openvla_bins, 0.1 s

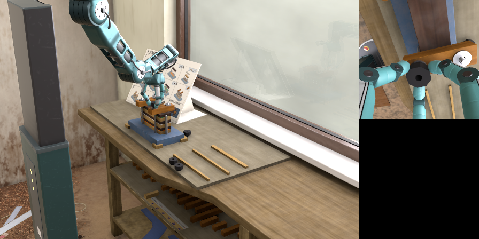R -113 -76 2157, 0 93 38, 98 8 -20, 33, tips 0 -25 153, 21 12 153, -22 13 153. Base. Camera 926, 0 -93 -37

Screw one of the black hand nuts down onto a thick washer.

128 128 128 128 128 128 29 128 132 127 126 127 126 130 128 126 128 128 128
